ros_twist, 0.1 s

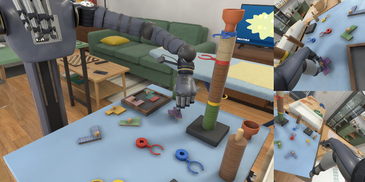R 498 -110 369, 0 0 -100, 100 0 0, 96, tips 15 -12 123, 21 106 124, 4 106 125, -13 107 122, -28 104 102. L 644 301 44, 0 0 -100, -65 76 0, 4, tips 15 -34 125, 15 -62 125, 7 -44 72, -10 -40 64, -21 -39 58. Base. Camera 1050 -252 462, -69 57 -46, 63 77 1

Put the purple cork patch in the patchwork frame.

right_twist: {linear: {x: 0.000, y: 0.000, z: 0.000}, angular: {x: 0.00, y: 0.00, z: 0.00}}
right_gripper: {position: 0.096}
right_thumb: {thumb_x: 0.000, thumb_y: 0.000, thumb_z: 0.000}
right_index: {index_x: 0.000, index_y: 0.000, index_z: 0.000}
right_middle: {middle_x: 0.000, middle_y: 0.000, middle_z: 0.000}
right_ring: {ring_x: 0.000, ring_y: 0.000, ring_z: 0.000}
right_little: {little_x: 0.000, little_y: 0.000, little_z: 0.000}
left_twist: {linear: {x: -0.111, y: -0.008, z: 0.185}, angular: {x: 0.00, y: 0.00, z: 0.59}}
left_gripper: {position: 0.001}
left_thumb: {thumb_x: 0.000, thumb_y: 0.000, thumb_z: 0.000}
left_index: {index_x: 0.000, index_y: 0.000, index_z: 0.000}
left_middle: {middle_x: 0.000, middle_y: 0.000, middle_z: 0.000}
left_ring: {ring_x: 0.000, ring_y: 0.000, ring_z: 0.000}
left_little: {little_x: 0.000, little_y: 0.000, little_z: 0.000}
cmd_vel: {linear: {x: 0.000, y: 0.000}, angular: {z: 0.00}}
